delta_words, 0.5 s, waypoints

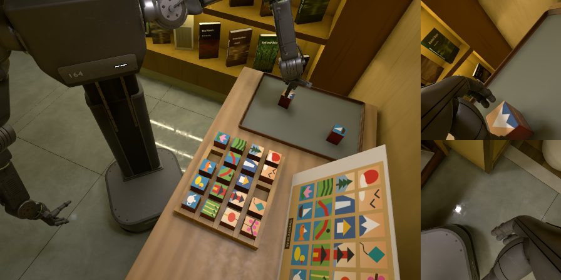R -561 1058 367, 48 61 63, -26 78 -57, 81, tips 13 -10 103, 18 89 104, 3 90 105, -11 90 102, -24 88 86. L 351 676 742, 0 100 0, -57 0 -82, 51, tips 12 -7 104, 20 -71 105, 5 -71 105, -8 -34 55, -18 -33 50. Base. Camera 1608, 4 81 59, 100 -4 0

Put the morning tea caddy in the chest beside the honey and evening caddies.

R right 0t500500500i500500500r500500500 L down 15 tipaway 0 open 1t500501500i500500500m500500500r500500500l500500500 B500500500
